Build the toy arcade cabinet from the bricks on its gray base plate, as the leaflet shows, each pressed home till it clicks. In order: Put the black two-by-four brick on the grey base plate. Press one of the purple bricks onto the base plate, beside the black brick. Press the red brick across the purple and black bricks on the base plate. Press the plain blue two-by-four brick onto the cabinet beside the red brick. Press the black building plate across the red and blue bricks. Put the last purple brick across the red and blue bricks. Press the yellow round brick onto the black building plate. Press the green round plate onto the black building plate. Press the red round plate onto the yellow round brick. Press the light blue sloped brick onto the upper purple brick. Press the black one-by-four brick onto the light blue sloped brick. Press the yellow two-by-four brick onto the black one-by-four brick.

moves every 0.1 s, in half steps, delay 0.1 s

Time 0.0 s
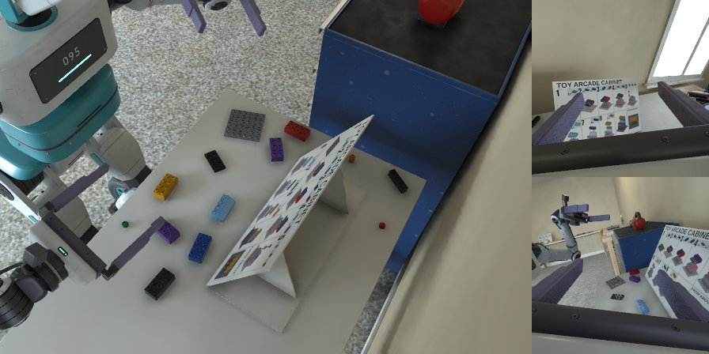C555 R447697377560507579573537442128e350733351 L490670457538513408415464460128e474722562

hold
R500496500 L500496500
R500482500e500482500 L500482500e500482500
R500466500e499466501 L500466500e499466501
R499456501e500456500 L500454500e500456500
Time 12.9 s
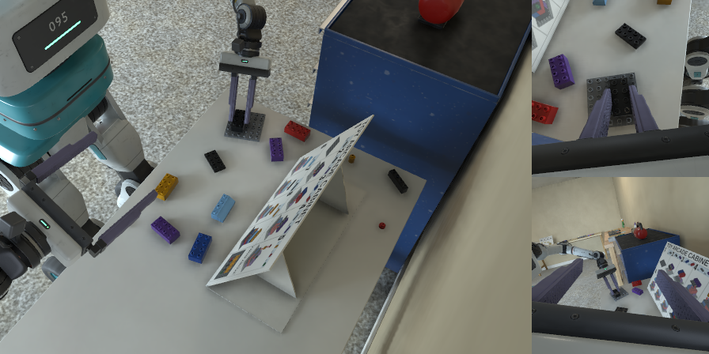C555 R447675377560507580573536442128e350712351 L492762477489581442402500519031e464687579

L499512501
L499504501
hold
hold
L499504501503500500510
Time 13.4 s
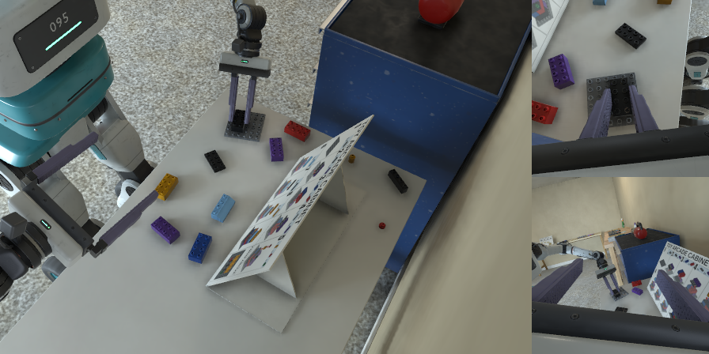C555 R447676377560507580573537442128e350712351 L492762477489581442402500519031e464687579

L499504501503500500509
hold
hold
hold
hold
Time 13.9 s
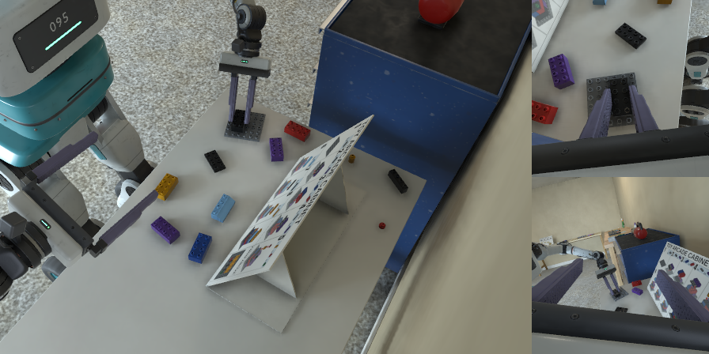C555 R447675377560507580573537442128e350712351 L492762477489581443402500518031e464687579

L500502500
hold
L500496500
L500476500
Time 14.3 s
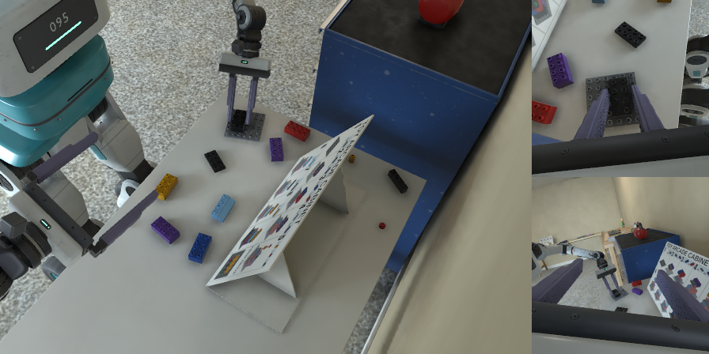C555 R447676377560507580573537442128e350712351 L492763477489582443402500519040e464687579

L497454494500502500500
L483452467500506500500
L468462437501512499500
L460476419503516500500
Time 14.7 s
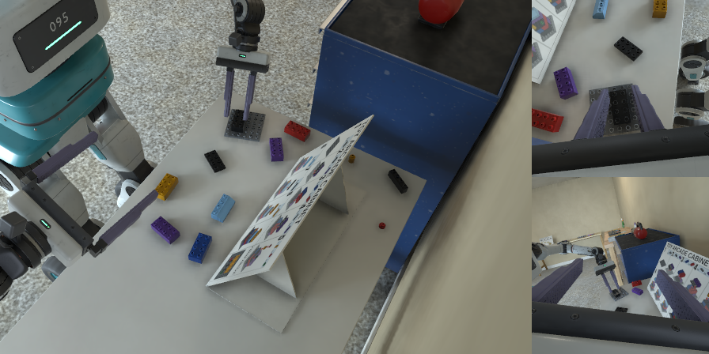C555 R447675377560507580573537442128e350712351 L490755474488582443402500520040e465686578

L456484415503516500500
L455492414504516499500
L455494414503516497540
L458496414501516499540
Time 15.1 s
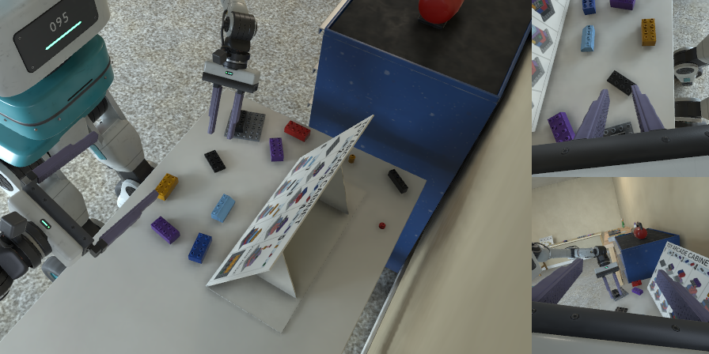C555 R447676377560507580573537442128e350712351 L481751455482583448405500532040e473699563

L456496415503516500540
L456498415504516499540
L455498414503516497540
L455500414501514499531
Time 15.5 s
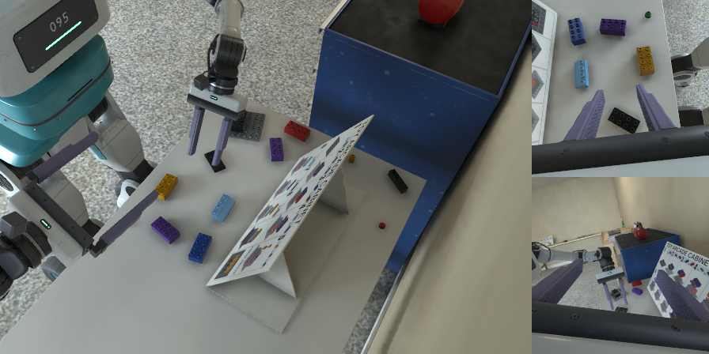C555 R447676377560507579573537442128e350712351 L471750436476585453410499544056e480707542

L456502415501514499500
L458504414501516499500
L458506414503516497500
L458508416502516496500
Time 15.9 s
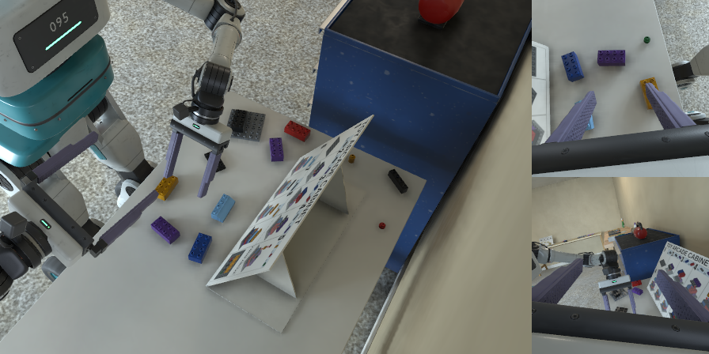C555 R447676377560507579573537442128e350712351 L460751414471586458417499556087e482709519

L458510416500516497500
L462518424501514499500
L468524437501510499500
L483524464499506499500
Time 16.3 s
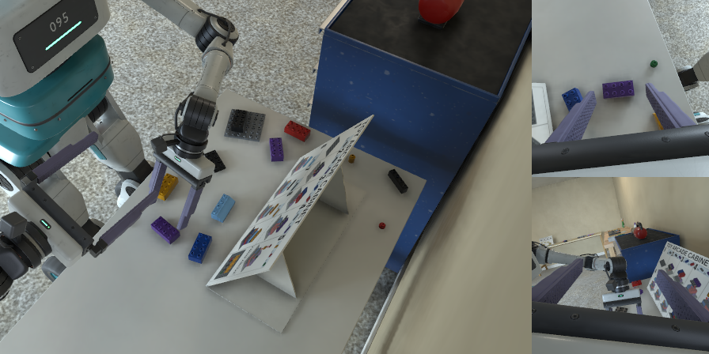C555 R447676377560507579573537442128e350712351 L451754397468588464424499565087e479708497

L495518488
L500512500
hold
hold
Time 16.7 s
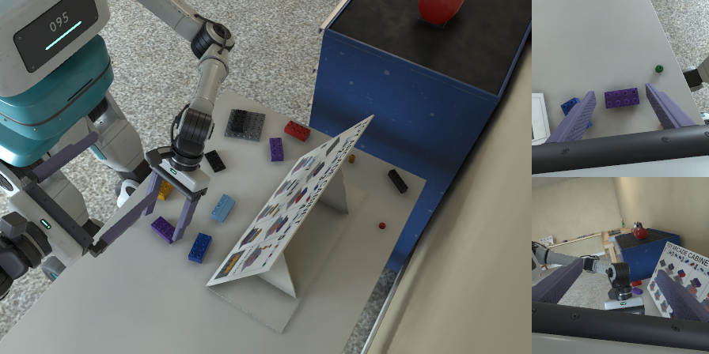C555 R447676377560507580573537442128e350712351 L450758394468587464425500567087e476709492

hold
L501516501
L500530503
L500530503
L500522500
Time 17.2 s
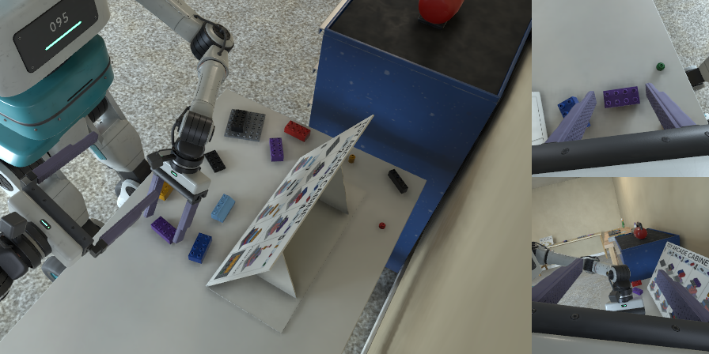C555 R447676377560507580573537442128e350712351 L450760394468587464425500567087e476710493

L501512499
L500504500
hold
L500500500500500500460
L500500500500500500460
